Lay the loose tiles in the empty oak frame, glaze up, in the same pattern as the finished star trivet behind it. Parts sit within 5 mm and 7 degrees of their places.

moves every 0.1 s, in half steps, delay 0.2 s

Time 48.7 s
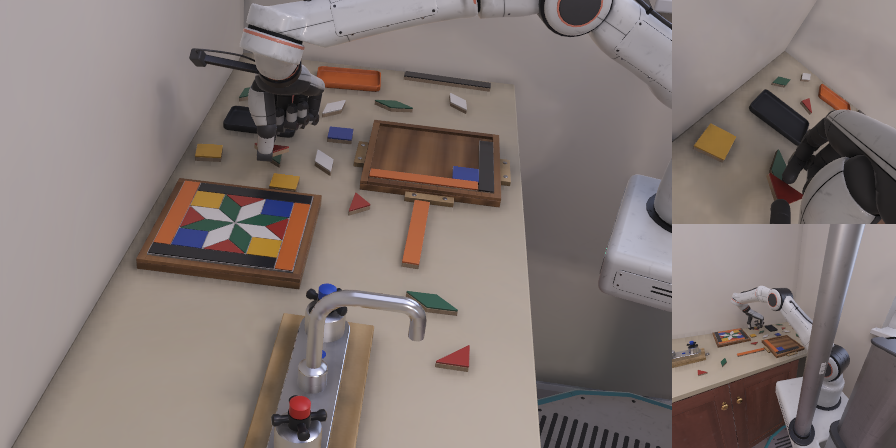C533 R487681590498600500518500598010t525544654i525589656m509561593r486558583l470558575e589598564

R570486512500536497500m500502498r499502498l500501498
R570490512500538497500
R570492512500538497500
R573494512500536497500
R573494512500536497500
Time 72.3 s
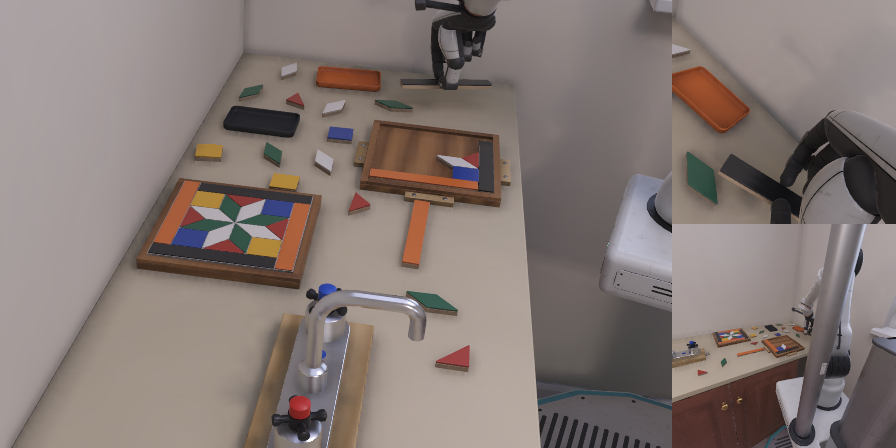C533 R561679660500600501479499598007t524545655i526585657m509562591r486558581l469559574e646561581

R470490442497462500500
R470494442498460501500
R470494442498462501500m500501499r499502499
R471496443498462501500
R470496442497460503500
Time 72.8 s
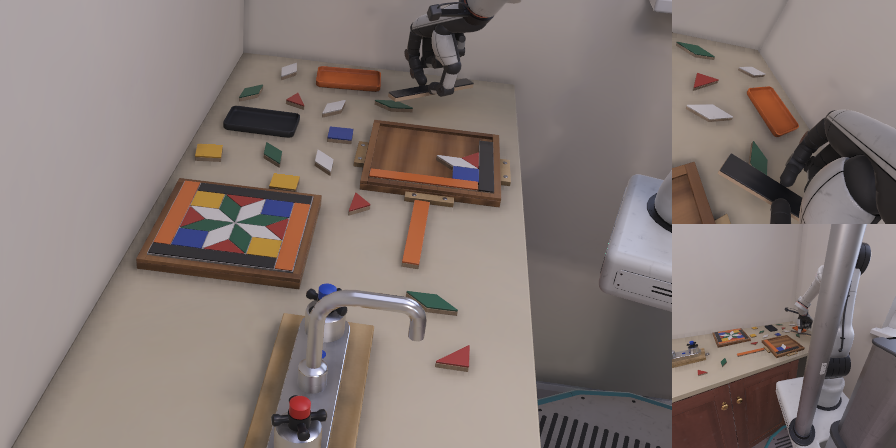C533 R553677646500600501450499586008t524545655i526585657m509564589r486560579l469560572e651560577

R471500443497462503500
R471500443498462501500
R470502442498462501500
R470502442497462500500
R470504442497462500500
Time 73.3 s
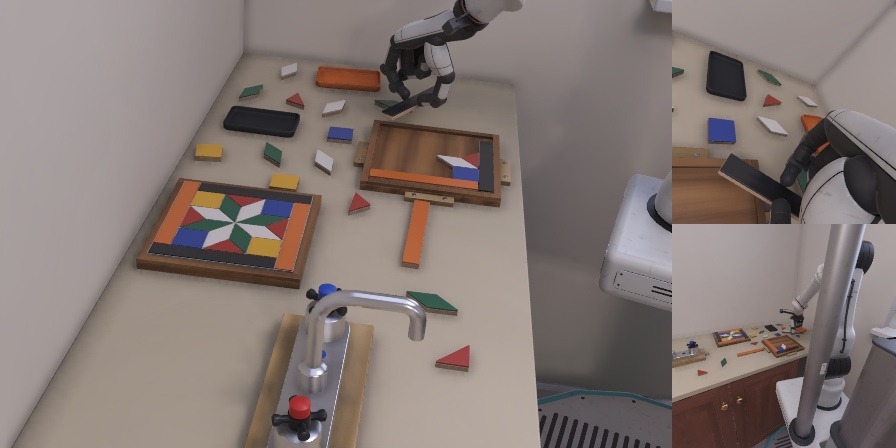C533 R545677631500600501422499563008t524545655i526585657m509564589r485561579l469560572e653559575

R468504443497462503500
R470508442497462503500
R471512443497462503500
R474516447498466501500
R476518455498470501500
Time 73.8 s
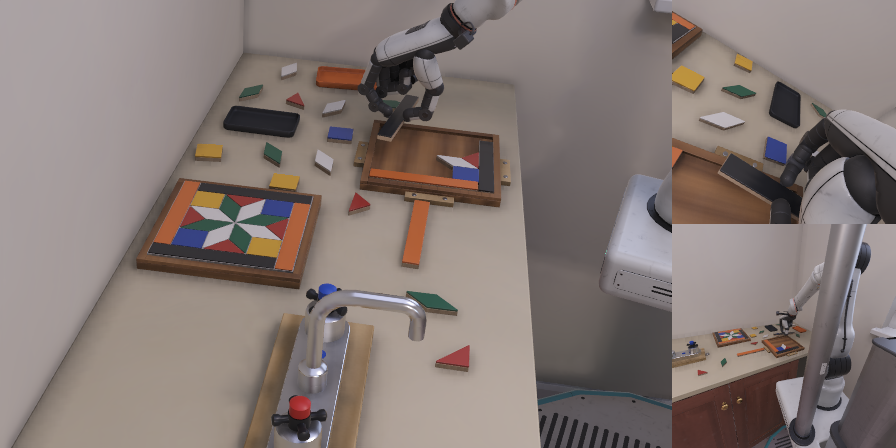C533 R536679616500600501405500532008t524545655i526585657m509564589r485561579l469560572e650560576

R483522467496478501500
R490522479496486501500
R497514490
hold
hold
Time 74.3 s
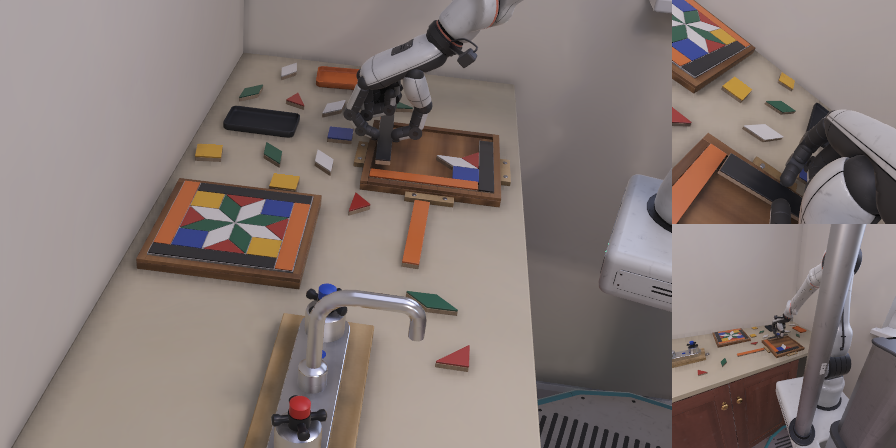C533 R532684608500600500401500514008t524545655i526585657m509564589r485561579l469560572e644561578

hold
hold
R503498500500504500500
R503498500501508502500
R500500500501506502500
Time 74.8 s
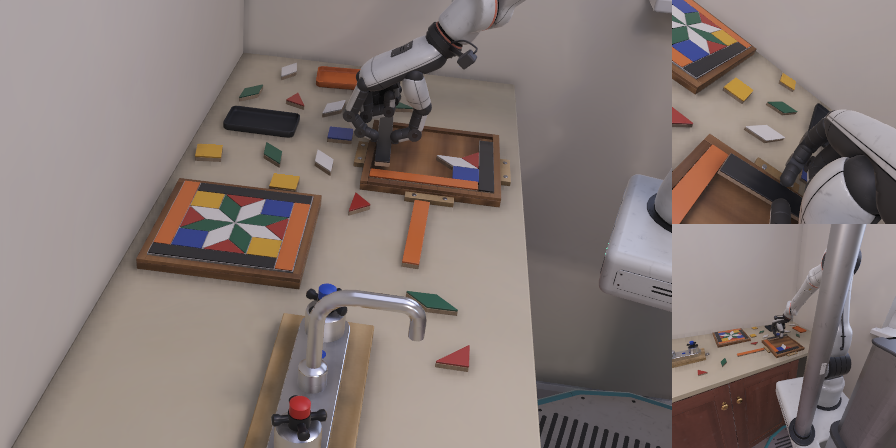C533 R532684608500600500401500516008t524545655i526585657m509564589r485561579l469560572e645561578

R500504500t503516493i502485492
R501512502
R501516502
R500512503
R498506501t501513495i502489495
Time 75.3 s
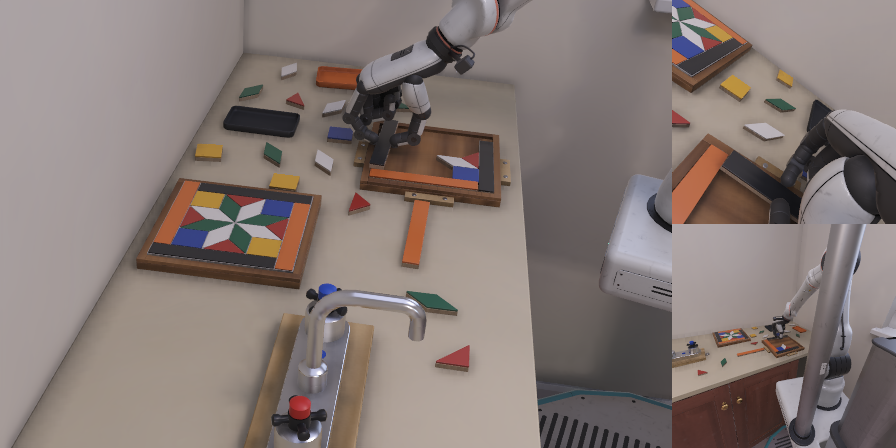C533 R532687608499600501402499518008t526544655i525584656m509564589r485561579l469560572e643561578

Rt500505498i500497499
Rt500500499i500501501
R501504502t500499499i500503501
Ri500504501
Rt499498500i499504501
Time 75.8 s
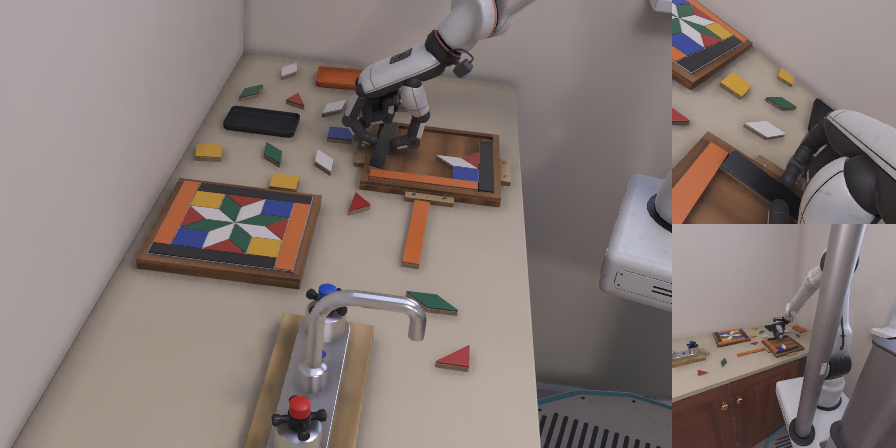C533 R532688608499600501402499518010t526543655i525584657m509564589r485561579l469560572e642561578

Rt499495500i499507500m500499503r500499502l500499502
Rt499496500m500499508l501496504
Rt499499499m500499508r500497509l501498504
Rm500500509r500498506l501498507
Rm499499508r501496506l501499505
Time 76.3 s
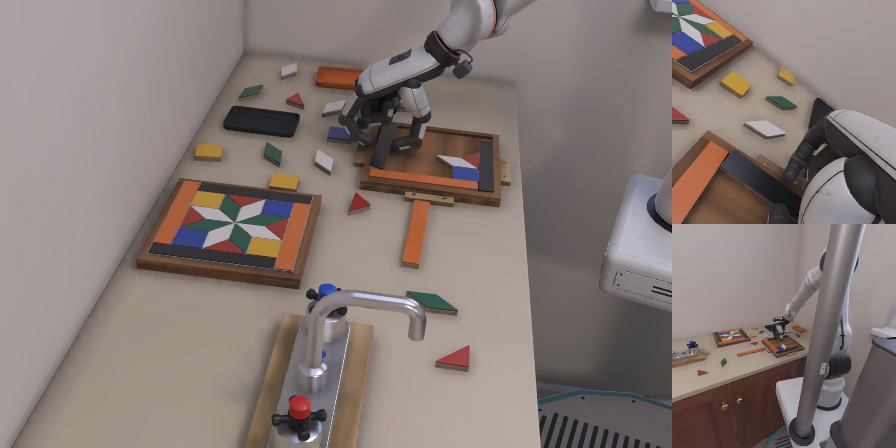C533 R531688608499600501402499518017t525539655i524593657m509563595r486559583l469557575e642561578

Rt500501500m499499507r501498505
Rm500499505l501500502
Rr500500503l501500502
Rr499501502l500500502
Rr499501502l500500503
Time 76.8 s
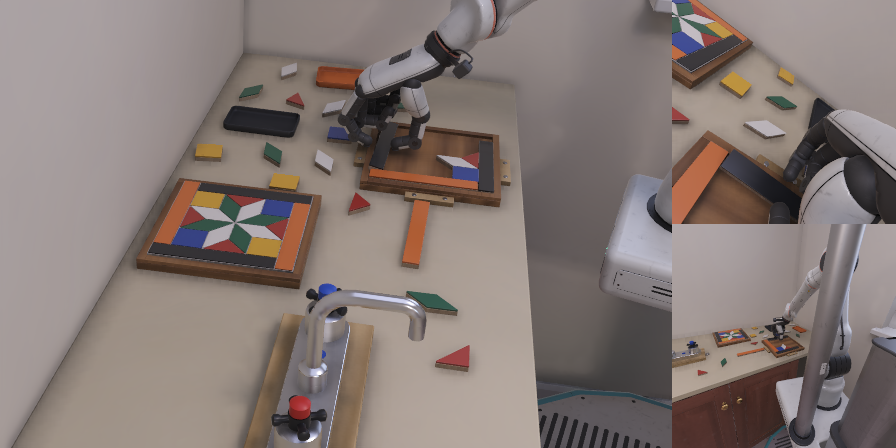C533 R531688608499600501402499518015t524541654i525593657m509562605r486556591l470556582e642561578

hold
Rr500501501
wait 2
R504496499500504500500l501499500
R506494498500506500500t500502500i500497499
Rt500505500i500494499
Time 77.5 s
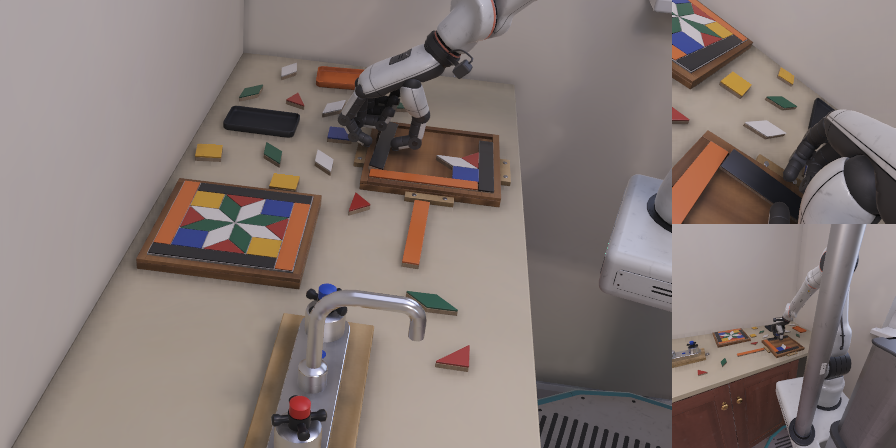C533 R532687608499600500402499519015t524541654i525593657m509562605r486557594l470556584e643561578

hold
Ri501495500
Ri501496500
Rt500501500i501496500
Rt500502500i500495500
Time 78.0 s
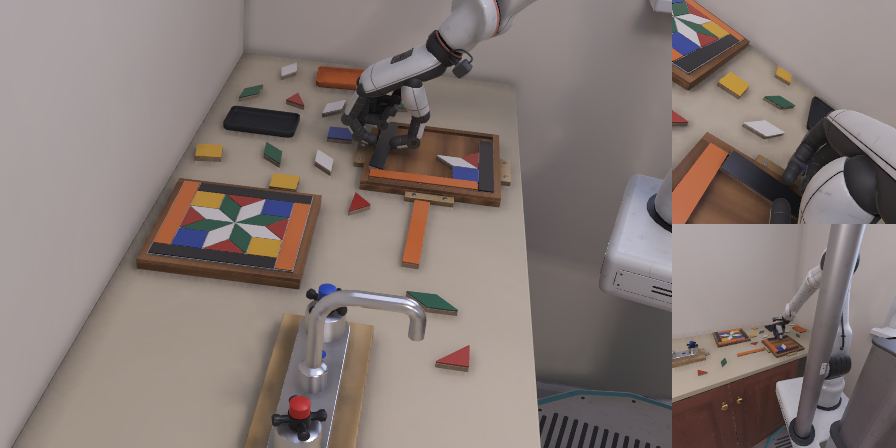C533 R532687608499600501402499521007t525546654i526586656m509562605r486557594l470555584e643561578

Rt500504500i500496500
Rt500504500i500496500
Rt500504500i501495500
Rt500504500i500501500
Rt500504500
